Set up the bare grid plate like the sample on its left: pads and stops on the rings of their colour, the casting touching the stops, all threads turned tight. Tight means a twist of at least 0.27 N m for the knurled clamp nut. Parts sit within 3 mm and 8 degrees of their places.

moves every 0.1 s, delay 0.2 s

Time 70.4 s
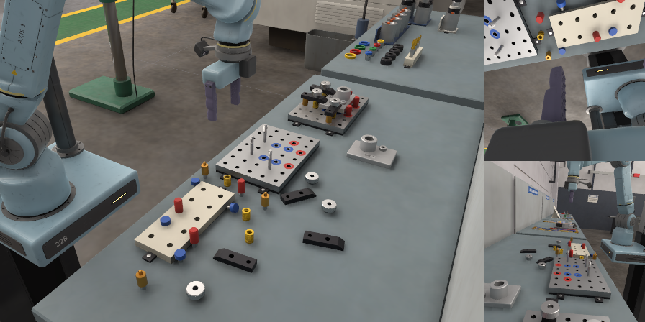C535 R496597432499600500450500413072e417524435

hold
B500503500
B500512500
B500525500
B500537500
B501546500
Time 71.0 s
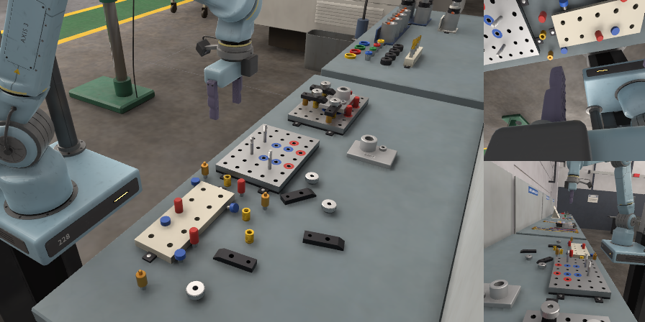C535 R496597434499600500450500413072e418524437

B501553500
B500558500
B500562500
B500562500
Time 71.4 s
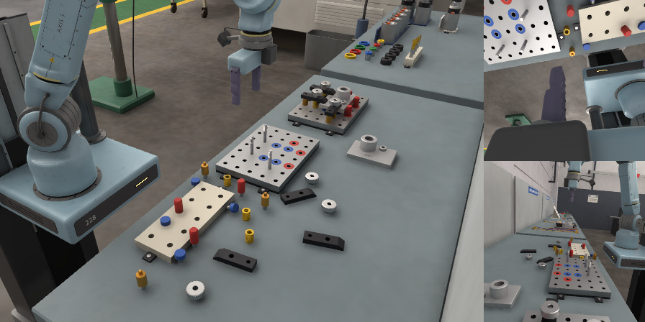C535 R508597453499600500450500413072e428524453

B501558500
B501552501
B500545501
B500537500
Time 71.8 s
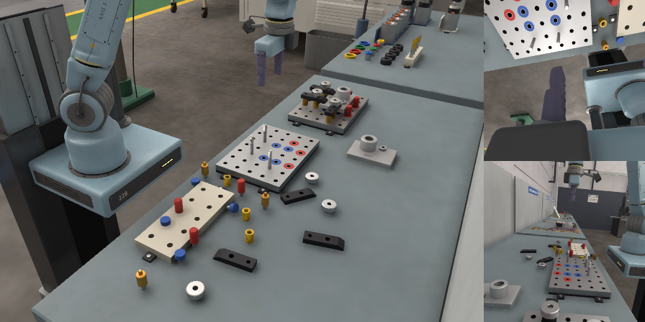C535 R521597476499600500450499413072e441524476

B500526500
B500513500
hold
hold
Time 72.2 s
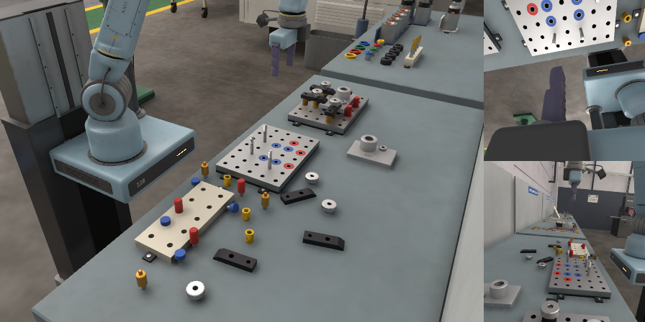C535 R529597489499600500451499413072e450524491

hold
hold
hold
R495509491499514500465
R489519481499530499500
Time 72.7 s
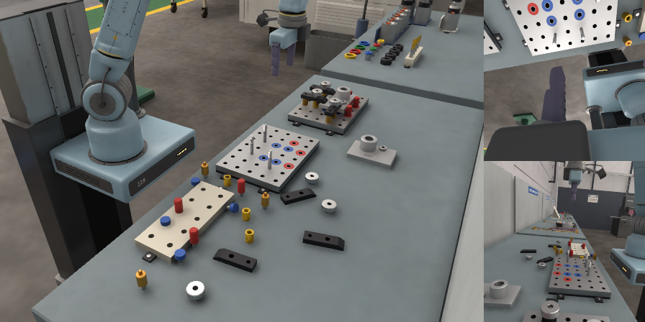C535 R529597489499600500450500413072e450524492

R485526474498540498500
R483529471498544499500
R482531470498547499500
R482531470498547499500
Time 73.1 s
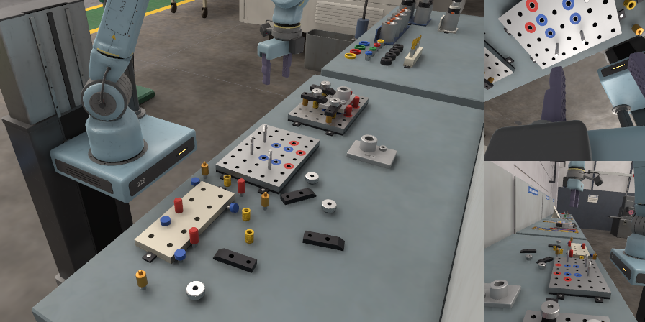C535 R525604482500600498422499438052e448524491

R482530471498547500500
R482531470498547500500
R481530470498547501500
R480530471498547502500
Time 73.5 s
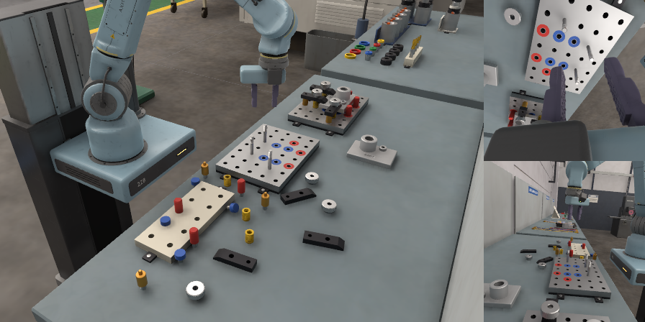C535 R517618469499600495400499505037e450524491

R482530471498547502500
R482531471498547502500
R481531471498547502500
R481530472499546502500
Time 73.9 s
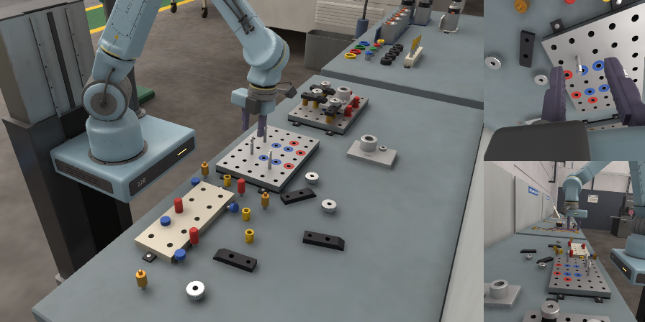C535 R509631456493600494428499569037e458528491

R481529472500546502500
R482530471500546503500
R482530472500546503500
R484530475500543502500
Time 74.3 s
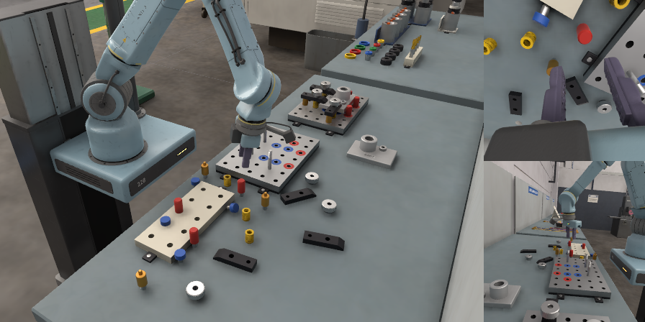C535 R501645443487599500492499600037e471536487

R488528482500531501500
R493524490500517501500
R497514496500507501500
hold
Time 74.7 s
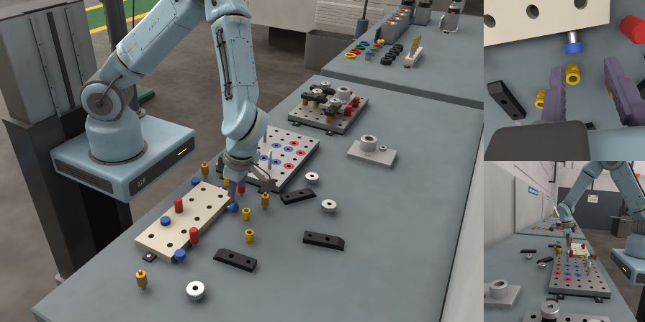C535 R494658432486599508551500586037e482547479

hold
hold
R502502501501499499500
R504505502501498499500
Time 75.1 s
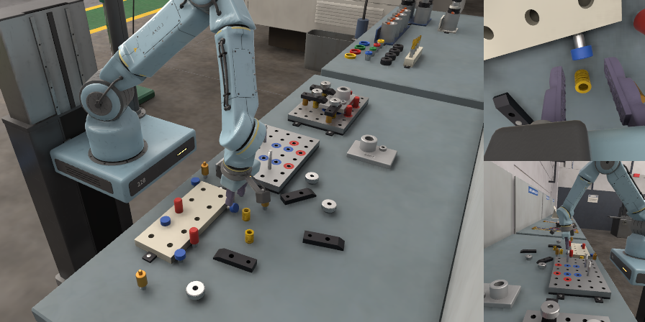C535 R493661431485598509556501583037e485550477

R503514502
R502521502
R501517502
R501509501
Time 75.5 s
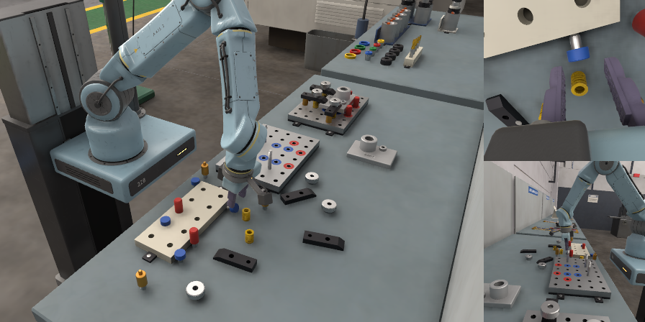C535 R494664432486598510555499584037e486551476

hold
R500501500
hold
hold
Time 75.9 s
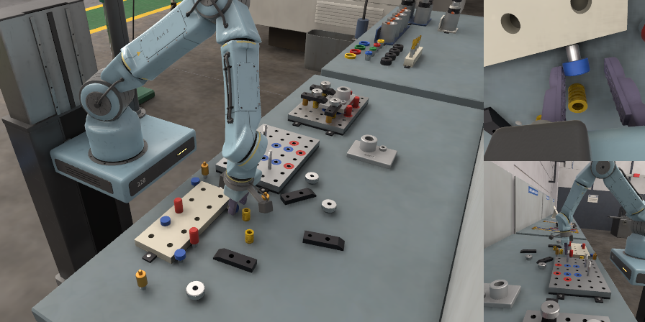C535 R495669432486598510555499584037e488555475

R500500500500500500463
hold
hold
hold
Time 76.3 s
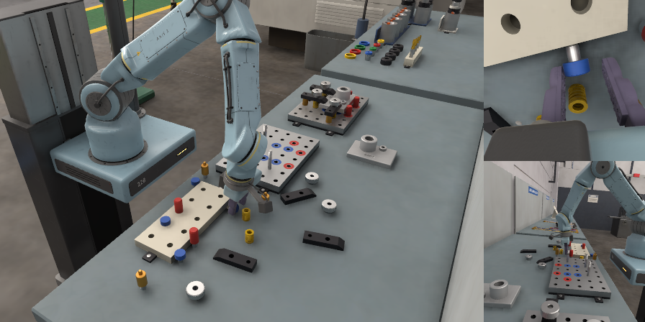C535 R495669432486598510555499584031e488555475

hold
hold
R500497500
R500484500
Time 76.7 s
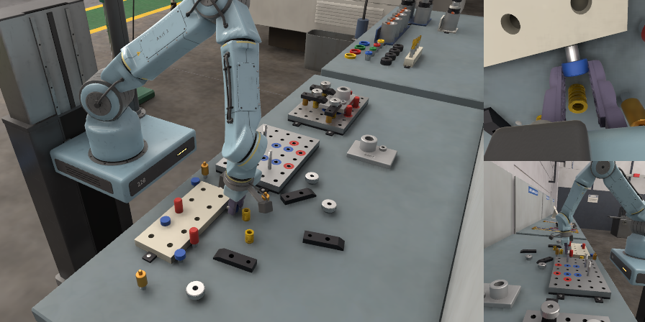C535 R495669432486598510555499584022e488555475

R501468501500499499500
R506458508499492495500
R513458517499484491500
R521467528499475486500
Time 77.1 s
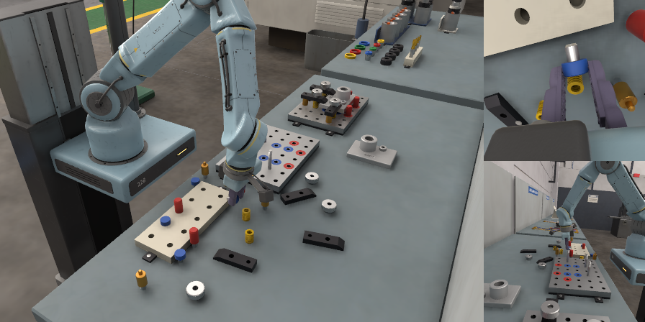C535 R495660433488599509553499585022e485550478

R527478535498468481500
R529482539498465479500
R530482540499464478500
R530482540500464479500
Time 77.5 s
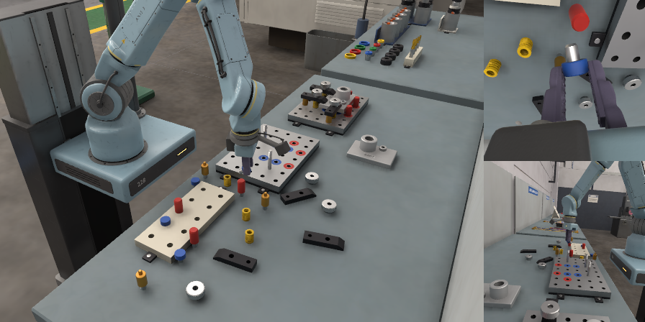C535 R505647446508599506513493599022e469535484

R530482541501464479500
R527483541505466481500
R526483541510467484500
R524483539514468487500
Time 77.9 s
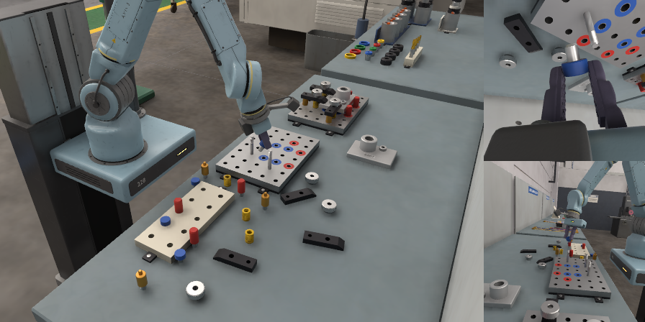C535 R517639464533593519457496590022e457528480

R523484539516468488500
R522484538516468489500
R521484538516469490500
R521484538516468490500
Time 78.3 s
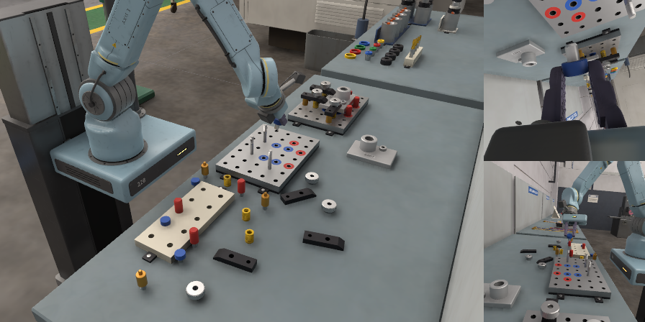C535 R527632482532578553419493559022e458530472

R519487534515470490500
R514504526512478492500
R508524516508486495500
R504537507504493498500
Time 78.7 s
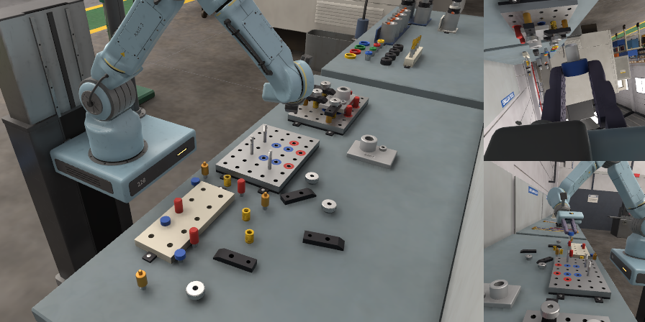C535 R535626496513562577402497520022e468538465

R502543501
R500544500
R500543500
R500537500
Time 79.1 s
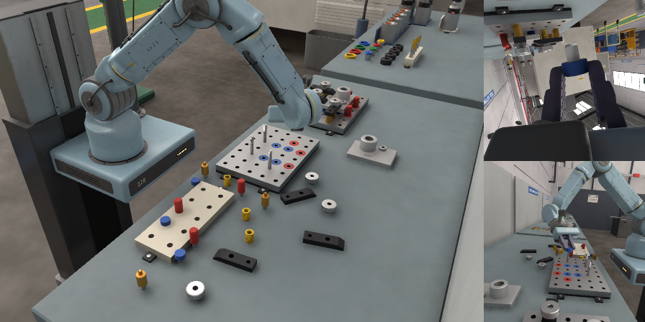C535 R537642501505555583400500506022e480550459

R500528499
R500517499
R500507500
hold
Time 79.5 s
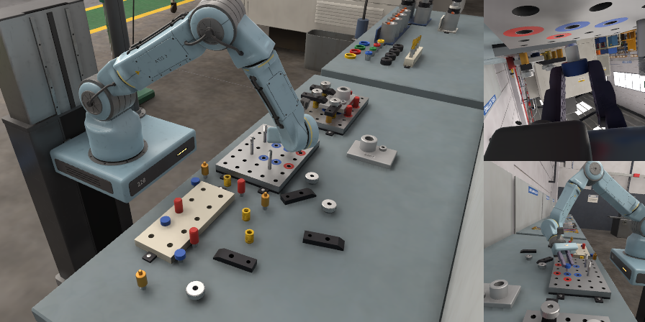C535 R537657501505555583400500506022e487561456

hold
hold
R498502500500500501500
R497504500501500502500
R498507500
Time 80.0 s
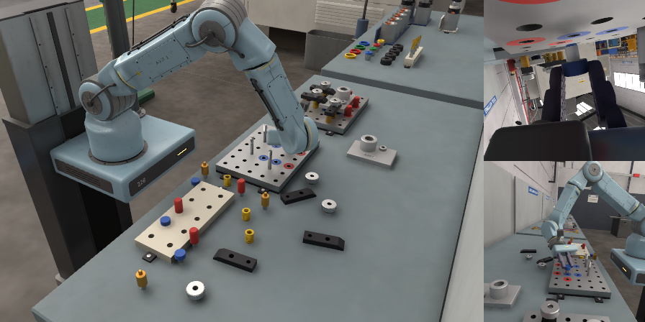C535 R537658501505555583400500507022e488562456

R499507500
R500504500
hold
hold
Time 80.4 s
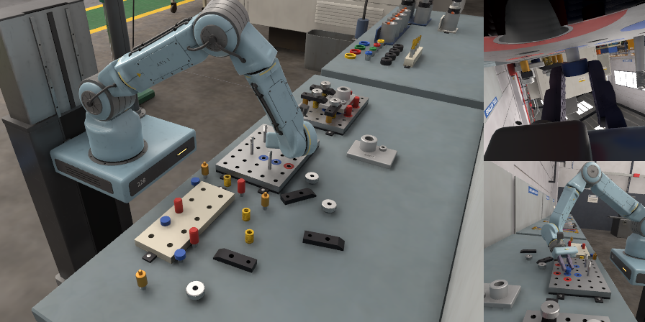C535 R536661501505555584400498507022e489564455

hold
R500502500
R500505500
R500507500
R500507500
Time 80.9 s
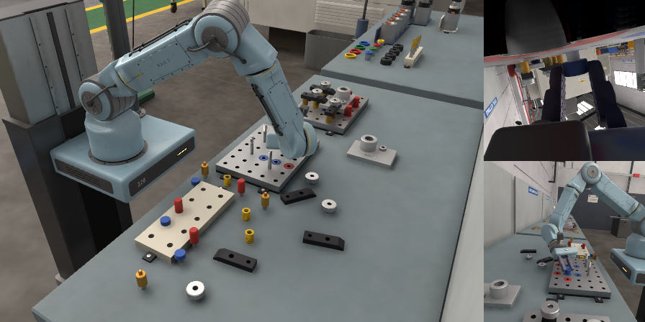C535 R536662501505555584400498507022e489564455

R500504500
hold
hold
R500502500499500500515
hold
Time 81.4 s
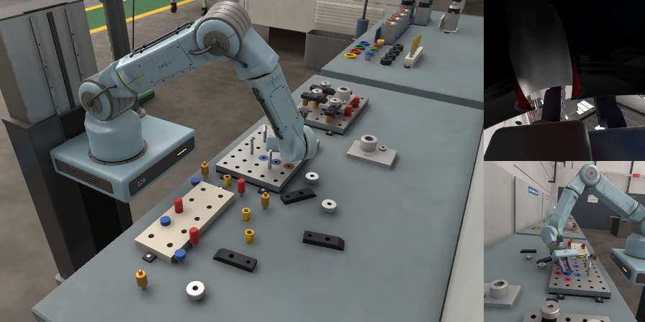C535 R536663501504554584400498507022e490566454

hold
R499500500
R499494500
R500483500
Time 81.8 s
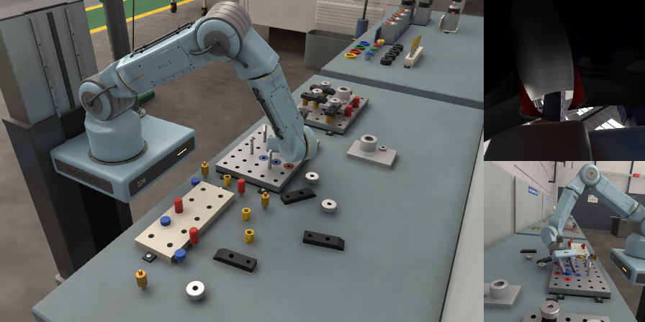C535 R536664501505555583400498507038e490566455

R501468500
R501457500
R495455495498500500500
R486462487496501501500
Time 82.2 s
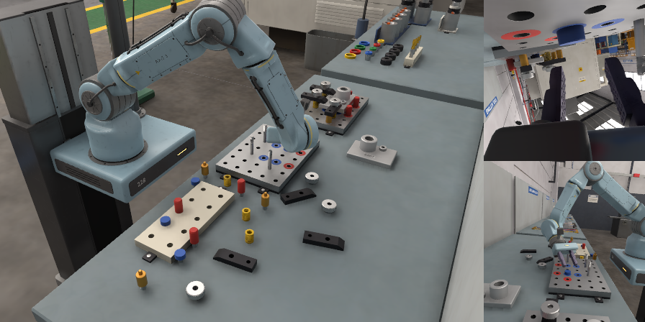C535 R536654501504555583400498507038e487561456

R477476477492502502500
R470494468489503502500
R465506463488503502500
R463509461487503503500
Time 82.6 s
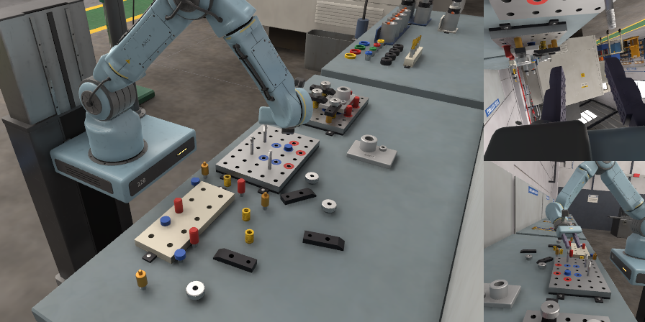C535 R529640493505563578400497509037e476546460

R463509462486503503500
R463509461486503503500
R464509461487503503500
R463508461487504503500
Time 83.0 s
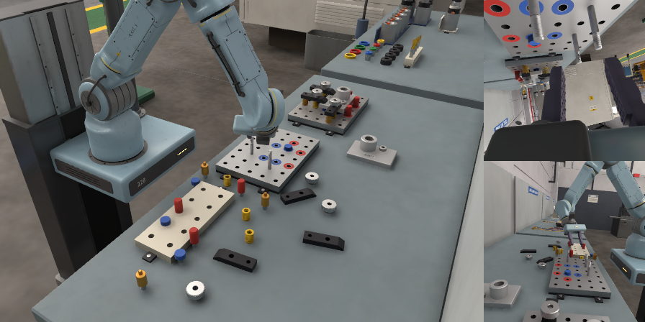C535 R513644476507577564401496515038e466538460

R463508462486503503500
R462508461486503504500
R462508460486504504500
R463508460486504503500
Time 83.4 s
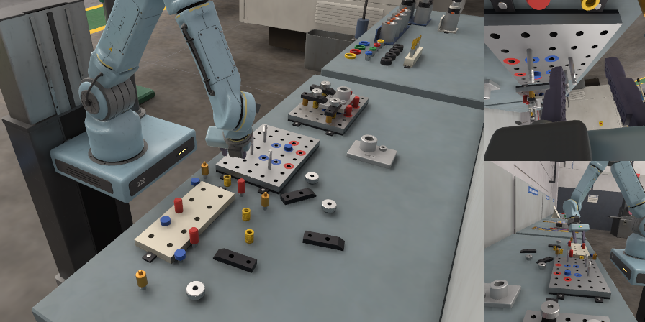C535 R499647461507587549402496520038e459533460

R463508460486503503500
R463508460486503503500
R463508461487503503500
R463508461487503503500
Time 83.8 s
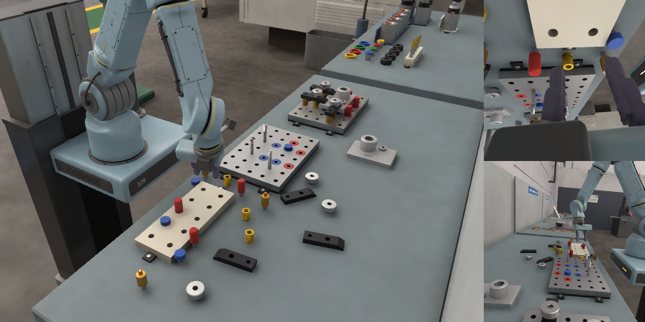C535 R481651441505596527404497527038e453531459

R463509461486503503500
R464510463487504503500
R473515471490503503500
R486522484494501502500
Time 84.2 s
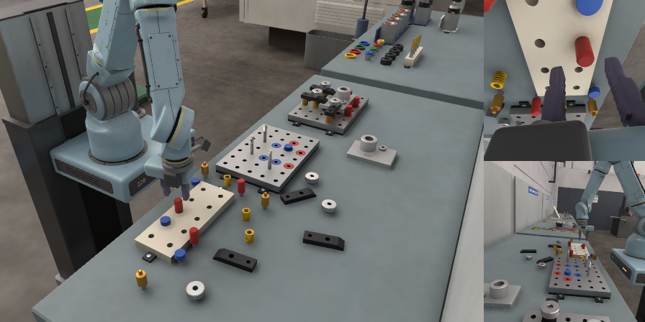C535 R465654424502600508405500531038e450530455

R496519495
R499510499
hold
hold
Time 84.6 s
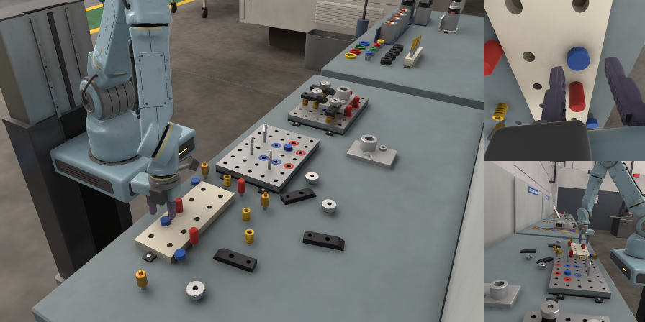C535 R459662418500600500406500533038e451534448

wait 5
R501503499
R501506499
R500508500
R499508501
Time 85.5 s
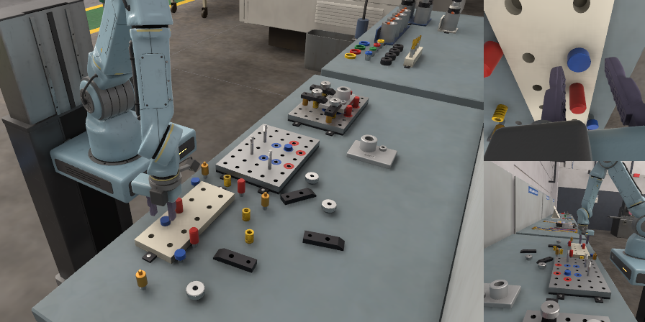C535 R460662418500600500406500533038e451535447

R498508501
R498506500
R499503500
hold
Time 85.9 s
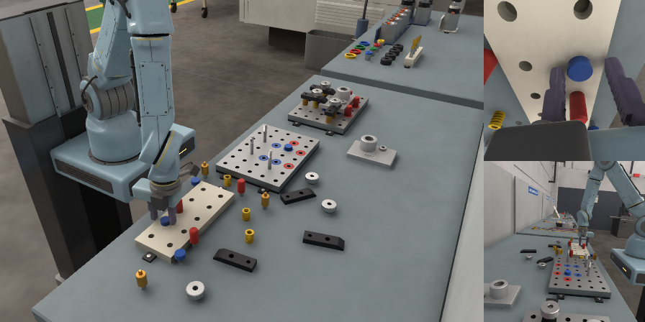C535 R459665418500600500406500533038e452537443

hold
hold
R500500500500501500463
hold
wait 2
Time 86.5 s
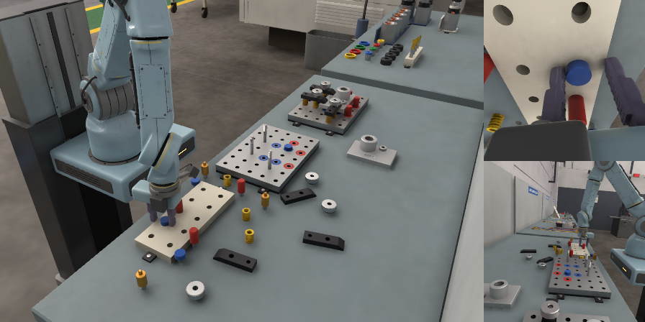C535 R459667418500600500406500534038e452538442

hold
hold
hold
hold
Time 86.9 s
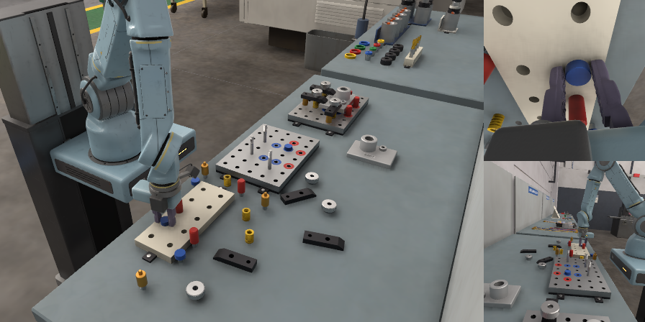C535 R459667418500600500406500534025e452538442

R501492500
R501478500
R503464503500498500500
R507457508500497500500
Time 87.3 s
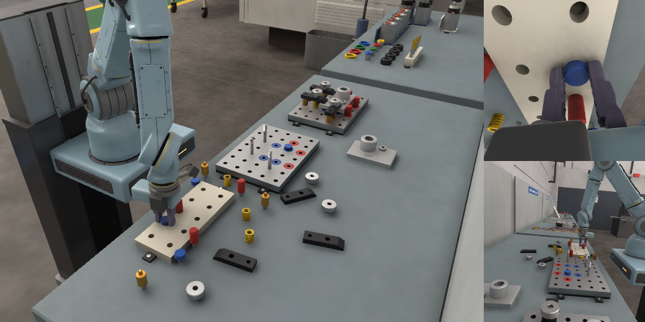C535 R459665418500600500406500534022e452537444

R516466518500494500500
R527485531500490500500
R534500540500487500500
R536504542500487500500
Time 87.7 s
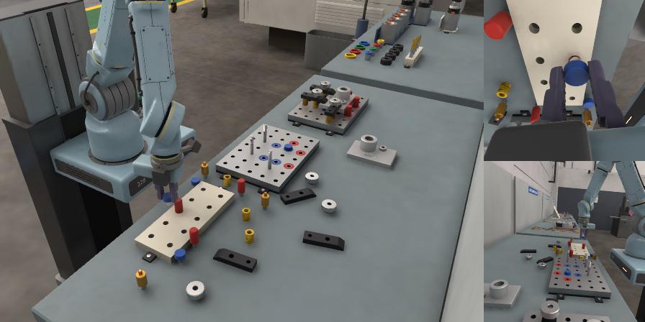C535 R462649422500600500404500529022e448528460

R536504543500487500500
R536504542501486500500
R536504542501486500500
R536504542500487499500
